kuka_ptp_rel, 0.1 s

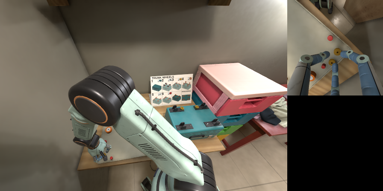R joints -35 33 115 -10 27 -29, 347 254 70, -1 -1 -100, 31 95 -1, 34, tips 0 -25 147, 22 12 147, -22 13 147. Torso joints 282. Base. Camera 38 161 756, 58 -44 -69, -60 -80 0

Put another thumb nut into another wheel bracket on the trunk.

PTP_REL {A1 -0.21, A2 0.75, A3 -0.32, A4 -0.39, A5 -0.42, A6 0.23}
GRIP(33.6)
